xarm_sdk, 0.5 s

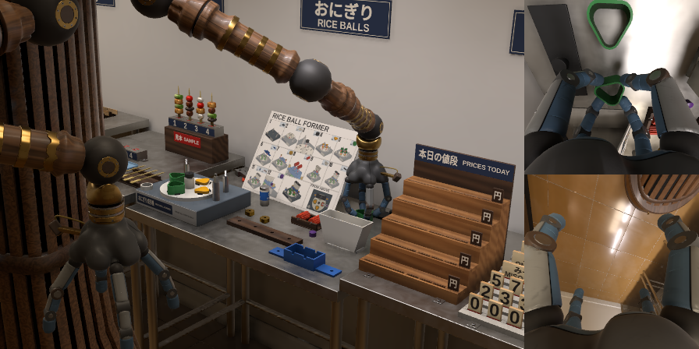R 301 -444 241, 0 0 -100, 77 64 0, 195, tips 0 -110 179, 109 0 179, 0 109 179, -109 0 179. L 581 663 39, 0 0 -100, 33 -95 0, 48, tips 0 35 178, 33 1 178, 0 -33 179, -33 0 178. Base. Camera 875 -1433 883, -27 90 -33, 96 29 1
right.set_servo_cartesian([300.7, -444.1, 240.5, -179.8, -0.1, 129.7])
right.set_gripper_position(850)
right.move_thumb(0.0, -109.6, 178.9)
right.move_index(109.4, 0.0, 179.0)
right.move_middle(0.0, 109.4, 179.0)
right.move_ring(-109.4, 0.0, 179.0)
left.set_servo_cartesian([581.0, 662.8, 38.8, -180.0, -0.1, 19.1])
left.set_gripper_position(210)
left.move_thumb(0.0, 34.6, 178.1)
left.move_index(33.5, 0.6, 178.2)
left.move_middle(0.2, -33.3, 178.6)
left.move_ring(-33.0, 0.3, 178.4)
base.move(0.0, 0.0, 0.0)

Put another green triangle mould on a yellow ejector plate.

right.set_servo_cartesian([300.6, -444.4, 240.5, -179.8, -0.1, 129.7])
left.set_servo_cartesian([580.6, 663.0, 140.4, -179.8, 0.2, 17.0])
left.set_gripper_position(145)
left.move_thumb(0.0, 27.9, 175.4)
left.move_index(22.4, 0.1, 173.6)
left.move_middle(0.1, -22.2, 173.9)
left.move_ring(-22.1, -0.2, 173.7)
base.move(0.1, 0.0, 0.0)
